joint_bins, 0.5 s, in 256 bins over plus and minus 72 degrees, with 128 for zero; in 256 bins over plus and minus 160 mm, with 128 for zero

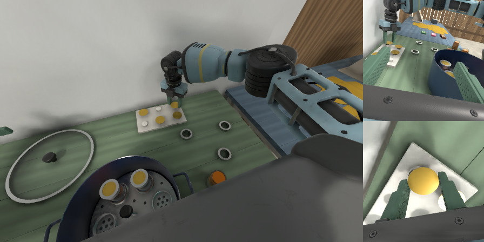R joints 117 18 -107 58 -81 76 84, 641 -156 44, 0 1 -100, -70 -71 -1, 44. L joints 85 77 -68 88 -5 79 -101, 463 334 224, 1 -100 -1, -100 -1 -1, 96. Torso joints 400. Base. Camera 188 -26 498, 58 -21 -78, -34 -94 0

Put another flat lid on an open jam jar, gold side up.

141 152 128 170 126 132 82 92 128 128 128 128 128 128 128 221 128 128 128 128
